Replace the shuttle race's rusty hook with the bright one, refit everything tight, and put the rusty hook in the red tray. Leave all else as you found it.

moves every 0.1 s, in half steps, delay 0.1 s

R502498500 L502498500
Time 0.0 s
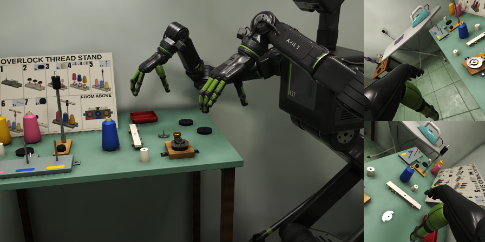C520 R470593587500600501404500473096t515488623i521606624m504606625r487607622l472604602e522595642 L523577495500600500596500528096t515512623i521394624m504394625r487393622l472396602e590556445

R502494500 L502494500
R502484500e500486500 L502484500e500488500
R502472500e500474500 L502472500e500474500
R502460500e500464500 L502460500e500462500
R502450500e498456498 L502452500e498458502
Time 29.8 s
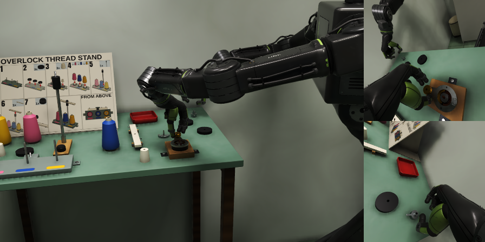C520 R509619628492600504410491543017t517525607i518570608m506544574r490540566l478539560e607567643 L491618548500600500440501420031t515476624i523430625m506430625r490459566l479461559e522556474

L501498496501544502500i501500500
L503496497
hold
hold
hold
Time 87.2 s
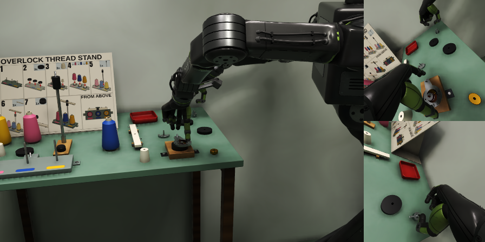C520 R509617625492600504410491543017t517525607i518570608m506544574r490540566l478539560e606568642 L494614541500600500534500406096t515510624i523401626m507397625r490460566l479461560e519528455

L499526503
L500526500
L501524497
L501522497e500510506
L503518497e499510509
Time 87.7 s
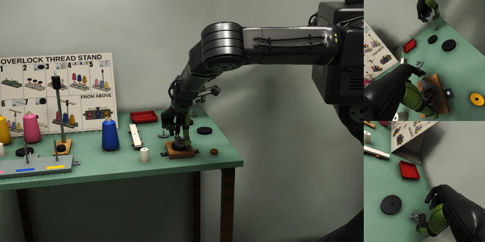C520 R508617625492600504410491543017t517525607i518570608m506544574r490540566l478539560e606568642 L493621542500600500534500406096t515510624i523401626m507397625r490460566l479461560e518533456

L502510499e500506506
L501504497
hold
hold
hold
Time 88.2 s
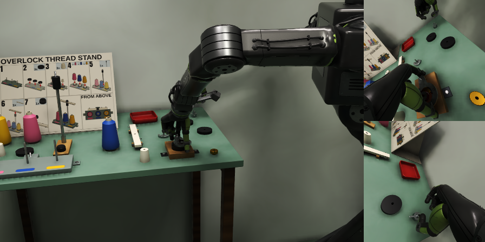C520 R509617625492600504410491543017t517525607i518570608m506544574r490540566l478539560e606568642 L493624542500600500534500406096t515510624i523401626m507397625r490460566l479461560e518534458

L502502499
L502504499
L504504499
L503502497
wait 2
L501496497
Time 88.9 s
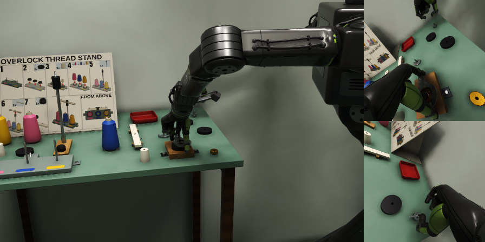C520 R509617625492600504410491543017t517525607i518570608m506544574r490540566l478539560e606568642 L493624542500600500534500406096t515511623i523401626m507397625r490460566l479461560e518535458

L503490495
L506488492
L507488489
hold
hold
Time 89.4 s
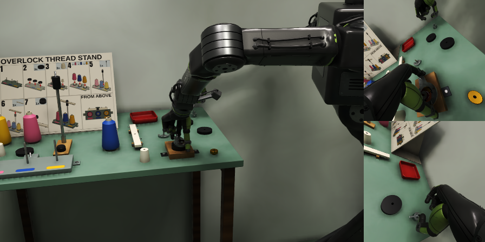C520 R508617625492600504410491543017t517525607i518570608m506544574r490540566l478539560e606568642 L494623541500600500534500406096t515510624i523401626m507397625r490460566l479461560e518533456

hold
Lt500493501i500500499m500505500
Li500500499
Lt500494500i501499499m500505500
Lt500496500i501493498m500505500
Lt500496500m500505500
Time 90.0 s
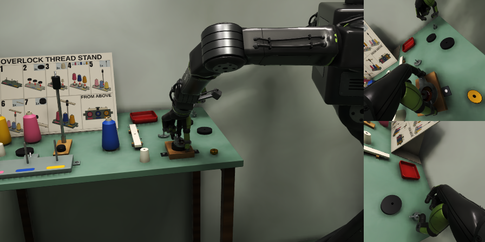C520 R509617625492600504410491543017t517525607i518570608m506544574r490540566l478539560e606568642 L494622541500600500534500406085t515503625i523404627m506402625r490460566l479461560e518533456

Lt500495500m500505500
Lm500500499
Lt500495501i500501500m500503500l500500499
Lt500490501i499504501m500506500r500500497l500500497
Lt500484501i499506502m500510500l501500497
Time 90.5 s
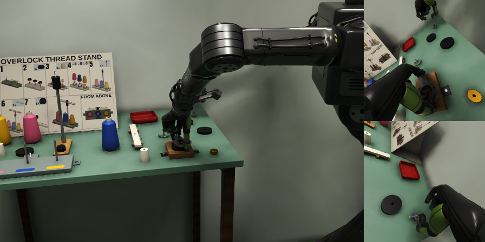C520 R508617625492600504410491543017t517525607i518570608m506544574r490540566l478539560e606568642 L494622541500600500534500406081t515499625i524399626m506405625r490460566l479461559e518533456

Lt500483500m500508500r500500497
Lt501483500i500504501m500508500r500500497l501499498
Lm500508500l501499498
Lt500484500i499505501r500500497l500500498
Lr500500497l500500498
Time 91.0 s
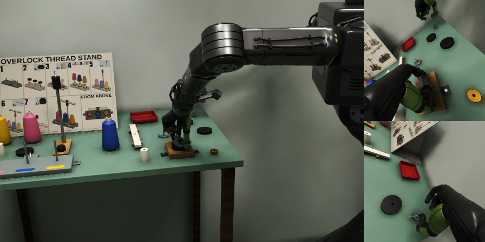C520 R509616625492600504410491543017t517525607i518570608m506544574r490540566l478539560e606568642 L494622541500600500534500406077t515496625i524401626m506408625r490460561l479460555e518533456

hold
Lr500499498l500499498
L502496499
L502492499
L502490499r500499499l500499499
L502490499
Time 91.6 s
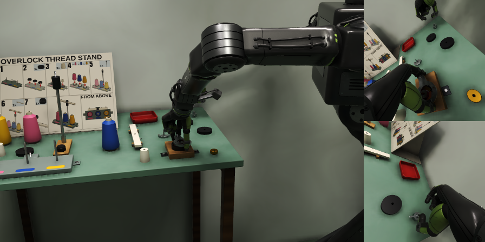C520 R508617625492600504410491543017t517525607i518570608m506544574r490540566l478539560e606568642 L494622541500600500534500406076t515496625i524402627m505408626r490459558l478459552e518533456

L502488499
L502488499r499499499l500500499
hold
hold
hold
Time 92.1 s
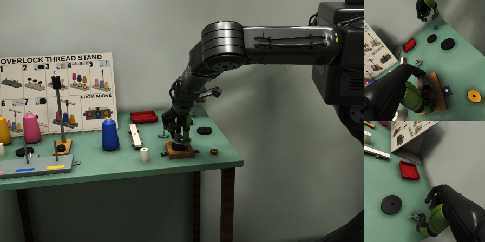C520 R509616625492600504410491543017t517525607i518570608m506544574r490540566l478539560e606568642 L494621541500600500534500406076t515496625i524402627m505408626r490458556l478458551e518532456

L502492499
L502488499
L502486499
L502484499
L502480499
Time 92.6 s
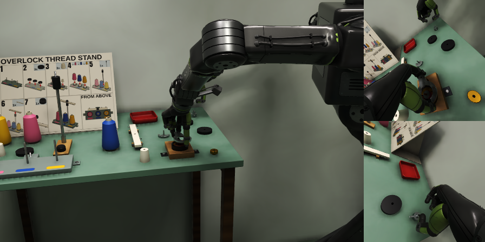C520 R509617625492600504410491543017t517525607i518570608m506544574r490540566l478539560e606568642 L494619541500600500534500406075t515496625i524402627m505409626r490458556l478458551e519531455

L503482497
L503486495
hold
L501498497
Lt499486499m502507499r500499499
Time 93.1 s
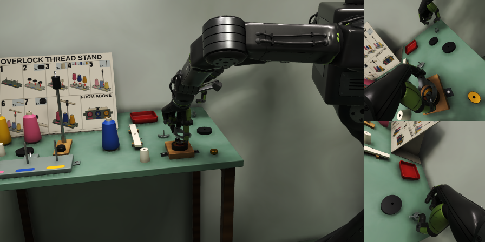C520 R509617625492600504410491543017t517525607i518570608m506544574r490540566l478539560e606568642 L494616541500600500534500406075t515495625i524401626m505409626r490458556l478458551e519529454

hold
hold
R499484479t500505500i500495500 L501484497
R495472460 L497472497e501486497
R490476438i500495500 L485470494500502500500t502486500i497505501e502490493
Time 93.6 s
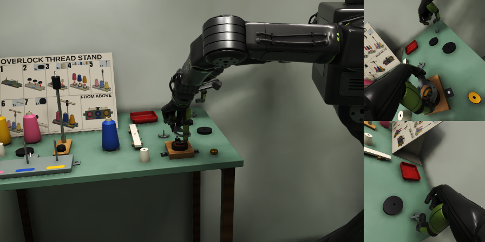C520 R508615622492600504410491543013t517527607i517567608m506544574r490540566l478539560e605568642 L494614541500600500534500406075t514495624i525401626m506409625r490457556l478458551e519529454

R488488420 L475478494500504500500e500508494
R486494408t500501500 L464486493500510500500e499526492
R485496402t500499499i500497499l501500499 L453492490500514500500e499540496
R485496402t501502498i501495498m500500497r500501498l501500497 L444494489502516499500e499546503
R486496401t500501500i500500499m499500500r500501500l501500500 L439494488503518501500
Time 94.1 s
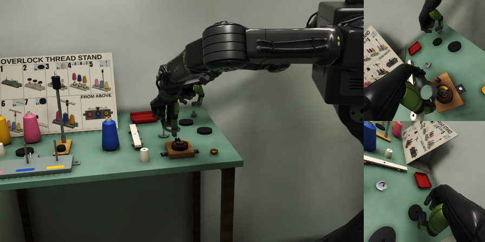C520 R504613600492600504410491543009t517530606i518562608m506544574r490540566l479539559e593575634 L484610539500600499527499404075t515495625i524401626m506409625r490457556l478458551e519532452

R486496401i500502501m500500501r500500501l500500501 L437492489503518501500
R485498402m500500502 L440496490501516502500
R485496402 L447496492501514502500
R486496401e440512433 L458496493501512502500
R486496401499498498500 L477496495
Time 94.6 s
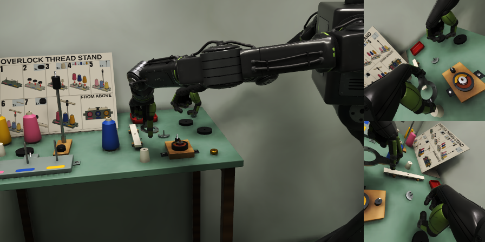C520 R499612573492600504410491543008t517531606i518563608m506544574r490540566l479539560e577584618 L467610536500600500513500401075t515495625i524401626m506409625r490457556l478458551e519543458

R485496404 L495496497
R487496403500500500500
R488496405
R487500416
R491508434
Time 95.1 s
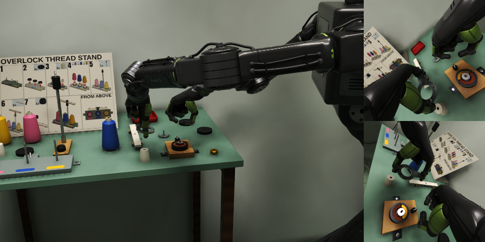C520 R495612547492600504410491543008t517531606i518563608m506544574r490540566l479539560e564586598 L466610536500600500511500401075t515495625i524401626m506409625r490457556l478458551e519545461

R494520458e487500466
R499530477
R499520492
hold
R503498501
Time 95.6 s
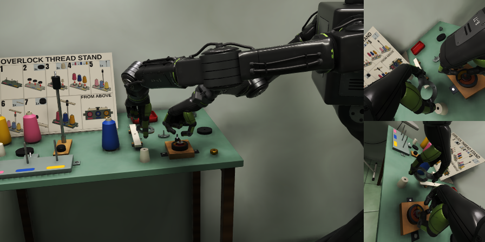C520 R494617539492600504410491543008t517531606i518563608m506544574r490540566l479539560e561587589 L466610536500600500512500401075t515495625i524401626m506409625r490457556l478458551e519545461

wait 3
R503498501
R503498503 L504498501
hold
hold
L503496501
hold
R503506501
R503522501
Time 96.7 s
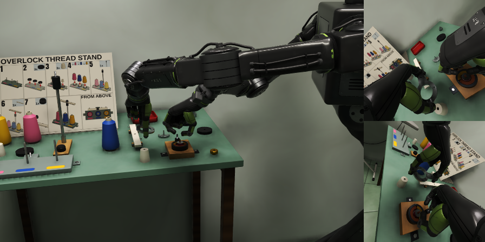C520 R494617539492600504410491543008t517531606i518563608m506544574r490540566l479539560e562587590 L466610536500600500512500401075t515495625i524401626m506409625r490457556l478458551e519545461

R503530501
R503526501
R503514501
R503506501
R502500499
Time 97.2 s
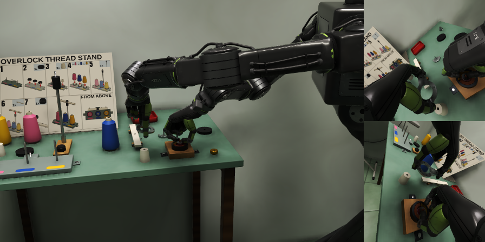C520 R494623540492600504410491543008t517531606i518563608m506544574r490540566l479539560e564589590 L466610536500600500512500401075t515495625i524401626m506409625r490457556l478458551e519545461

Rt500499500
hold
hold
Rt501499501
hold
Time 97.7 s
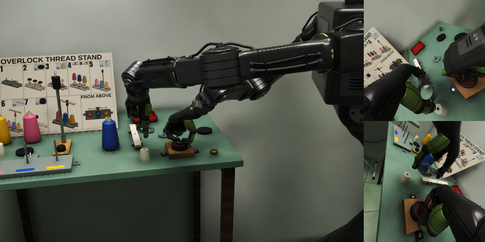C520 R494624540492600504410491543008t517531606i518563608m506544574r490540566l479539560e564589590 L466610536500600500512500401075t515495625i524401626m506409625r490457556l478458551e519545461

Rt500504501i500495500
hold
Rt500504500i501494499
Ri501494500
Rt500502500
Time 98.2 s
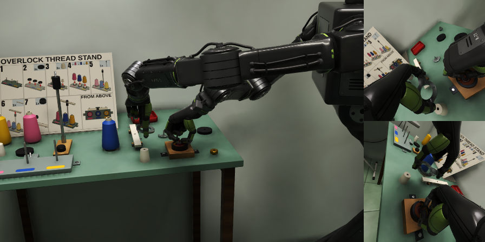C520 R494623539492600504410491543002t517534606i518559608m506544574r490540566l479539560e564589590 L466610536500600500512500401075t515495625i524401626m506409625r490457556l478458551e519545461

Ri500495500
Rt500498500i500499499
Rt500500499i500498498m500500497r500500497l500500498
hold
Rt501502499i501497499m500500497r500500497l501500497
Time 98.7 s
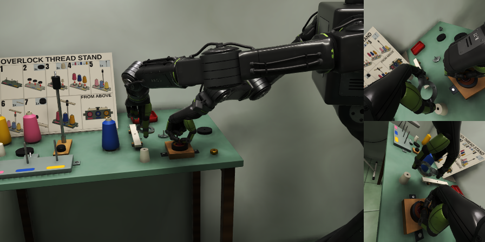C520 R494624540492600504410491543000t517535606i519553607m506544574r490540566l479539559e564589589 L466610536500600500512500401075t515495625i524401626m506409625r490457556l478458551e519545461

Rt501502500m500500497r500500497 Lt500486500i497504501m502506500
Rm500500497r500500497l501501498
Rt500503499m500500497l500501498
R503496501t500503499m500500497r500501498
R503484501i500497499l500501498
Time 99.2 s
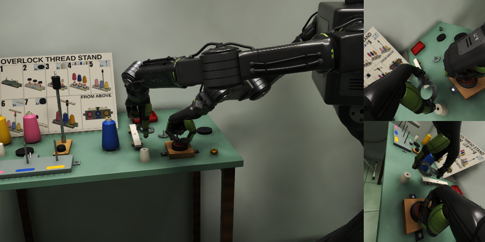C520 R494624540492600504410491543000t518536606i520552607m506544568r490540561l479540555e564589590 L466610536500600500512500401076t515495625i523400626m506409625r490457556l478458551e519545461

R503470501
R505464503r499501499
R509466508
R515472514t500502500i500498499
R523480520m500500501l500499501
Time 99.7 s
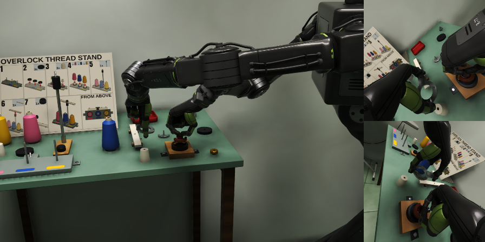C520 R495617540492600503410491543000t518536606i519552608m506544566r490541559l479541553e563588590 L466610536500600500512500401076t515495625i523400626m506409625r490457556l478458551e519545461

R535488530r500500501e514500535
R547492539
R557496551
R562498553
R556506549
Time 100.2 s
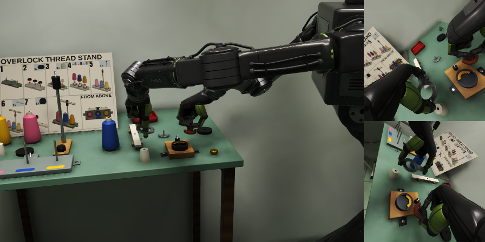C520 R505614549492600503410491543000t517536606i519552608m507544567r490541560l478540554e568589601 L466610536500600500512500401076t515495625i523400626m506409625r490457556l478458551e519545461

R544514538
R530520526
R520524515
R511528507e514502512
R506530504
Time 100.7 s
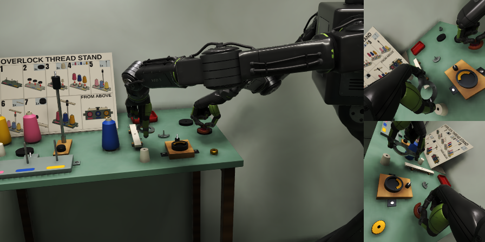C520 R515619559492600503410491543000t517536606i519552608m507544567r490541560l478540554e579591610 L466610536500600500512500401076t515495625i523400626m506409625r490457556l478458551e519545461

R503530501
R504532499
R502532499
R502528499
R502516499
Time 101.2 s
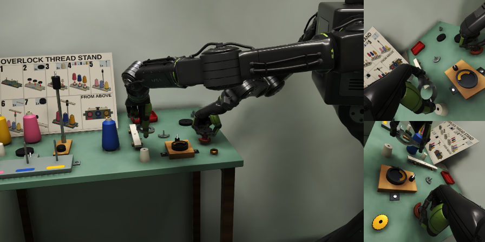C520 R516628559492600503410491543000t517536606i519552608m507544567r490541560l478540554e582593611 L466610536500600500512500401076t515495625i523400626m506409625r490457556l478458551e519545461

R502504499
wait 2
Rt500501499i500499499
Rt500500501i500499500
Rt500498500i500502500
Rt500495501i499504500
Rt500490501i498513499m500500502r500500502l500500501
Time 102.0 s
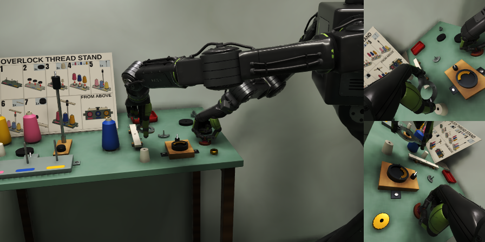C520 R516630559492600503410491543000t517536606i519553608m507544567r490541560l478540554e583593611 L466610536500600500512500401076t515495625i523400626m506409625r490457556l478458551e519545461

Rt500488502i499512500m500499503l501499502
Rt500489502i499507500m500500505r500500502l501499504
Rt500493500m500500504r500500502l501499503
Rt501503499m500500503r500500502
Rt500507499r500500502l500500502
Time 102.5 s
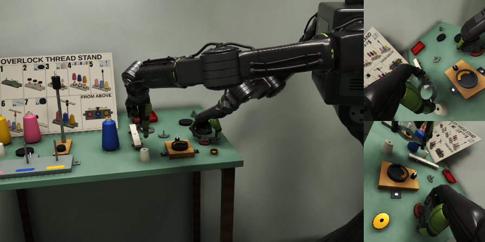C520 R516630559492600503410491543017t517522607i517565608m507543572r490541563l479539558e583594611 L466610536500600500512500401076t515495625i523400626m506409625r490457556l478458551e519545461

R500486500t500506499m500500501r500500502
R496466501t500503500
R485454507r500499501
R470456516500504500500e472478503
R448468528500508500500e468476500
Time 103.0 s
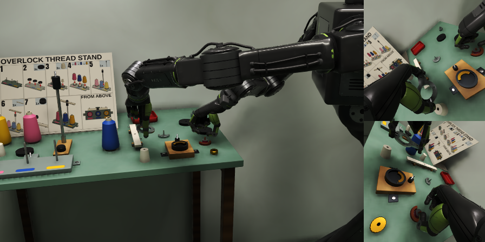C520 R514625560492600503410491543010t517529606i517565608m507543574r490541566l478539560e581592611 L466610536500600500512500401076t515495625i523400626m506409625r490457556l478458551e519545461

R426480537500510500500e467476496
R413490543500510500500e463476491
R406492548500512500500e460476488
R412494546501512502500e461478483
R426494537501510502500e467480482
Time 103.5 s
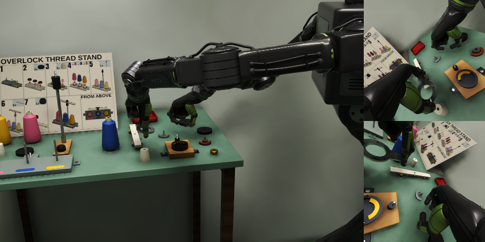C520 R494620570493600504414492551010t517529606i517565608m507543574r490540566l478539560e572586610 L466610536500600500512500401076t515495625i523400626m506409625r490457556l478458551e519545461

R446504528501508502500e475486483
R464516518
R482518510
R494508502
R502502499
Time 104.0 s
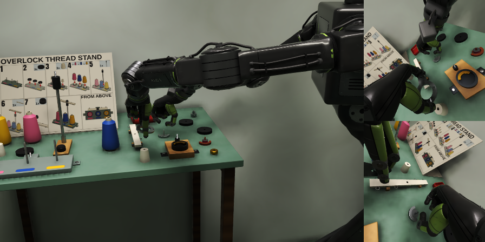C520 R480623577493600505418491556010t517529606i517565608m507543574r490540566l478539560e566583607 L466610536500600500512500401076t515495625i523400626m506409625r490457556l478458551e519545461

hold
hold
R504516499
R504534499
R504534499
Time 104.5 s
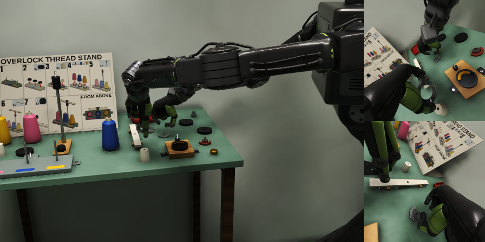C520 R480625577493600505418491556010t517529606i517565608m507543574r490540566l478539560e567583606 L466610536500600500512500401076t515495625i523400626m506409625r490457556l478458551e519545461

R504524499
R504512499
R502502499 Li499505501
hold
hold
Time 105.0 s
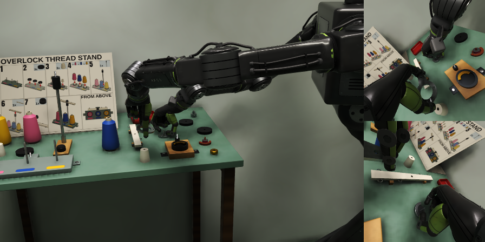C520 R481631577493600505418491556010t517529606i517565608m507543574r490540566l478539560e568586605 L466610536500600500512500401076t515495625i524400626m506409625r490457556l478458551e519545461

hold
hold
hold
R501496497
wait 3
Rt500504500i501495500
hold
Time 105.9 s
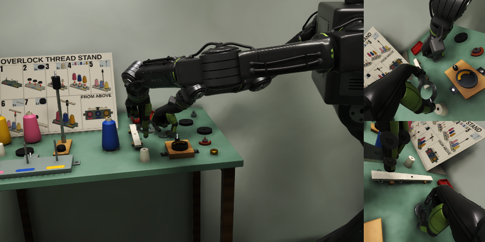C520 R480631577493600505418491556010t517529606i517565608m507543574r490540566l478539560e568586605 L466610536500600500512500401075t515495625i524400626m506409625r490457556l478458551e519545461

Rt500504500i501495500
Ri500495500
Rt500502500i500495500
Rt500502500i500495500
Rt500503500i501495500
